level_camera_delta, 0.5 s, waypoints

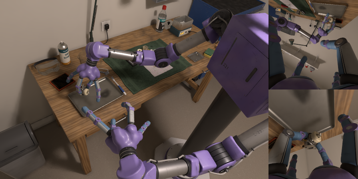R -222 895 759, -29 91 -31, -44 -41 -80, 42, tips 0 -38 177, 115 0 177, 1 24 179, -115 0 177. L 2 664 445, -21 19 96, -40 88 -26, 76, tips 0 48 179, 145 0 159, 0 -48 179, -146 0 157. Camera 993, 8 75 66, 99 -10 0

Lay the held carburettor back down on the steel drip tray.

R500526500500502501485t500519491i500500500m499469480r499500500 L500500500500500500499t500500500i502500498m500500500r500500500
